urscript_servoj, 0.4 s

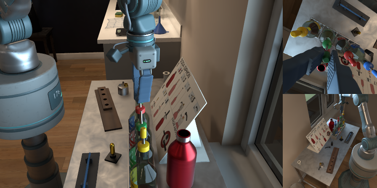R joints 37 41 72 0 67 -54, 555 -394 367, -1 2 -100, -29 96 2, 14. Torso joints 306. Base. Camera 581 -978 707, -4 87 -50, 100 3 -1
servoj([0.6460, 0.7183, 1.2650, 0.0066, 1.1722, -0.9410])
rq_move(217)
set_torso([0.306])
set_base([0.000, 0.000, 0.0000])

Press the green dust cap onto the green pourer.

servoj([0.6458, 0.7322, 1.2806, 0.0070, 1.1434, -0.9412])
rq_move(255)
